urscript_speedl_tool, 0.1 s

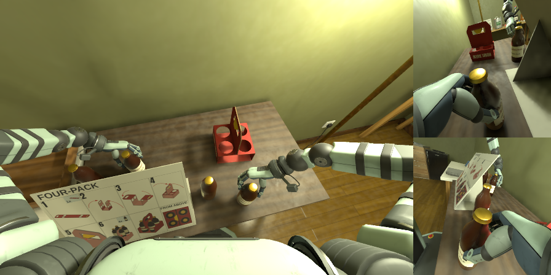R 157 623 167, -23 83 -50, -91 0 42, 57, tips 12 2 105, 18 72 105, 3 71 105, -11 69 102. L -309 625 285, 33 84 -44, -80 0 -60, 60, tips 13 -8 105, 17 -84 106, 3 -77 105, -11 -75 102. Base. Head 0 57. Camera 735, 0 84 54, 100 0 0

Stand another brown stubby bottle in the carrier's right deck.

speedl(in_tool([0.000, 0.000, 0.000, 0.00, 0.00, 0.00]), a=5) # right
rq_move(130) # right
set_thumb([0.007, 0.063, -0.010]) # right
set_index([0.002, -0.040, 0.000]) # right
set_middle([0.000, -0.018, 0.000]) # right
set_ring([0.000, 0.000, 0.000]) # right
speedl(in_tool([0.000, 0.000, 0.000, 0.00, 0.00, 0.00]), a=5) # left
rq_move(126) # left
set_thumb([0.001, -0.023, -0.010]) # left
set_index([0.000, 0.019, -0.001]) # left
set_middle([0.000, 0.000, 0.000]) # left
set_ring([0.000, 0.000, 0.000]) # left
set_base([0.000, 0.000, 0.00])
set_head([0.00, 0.00])
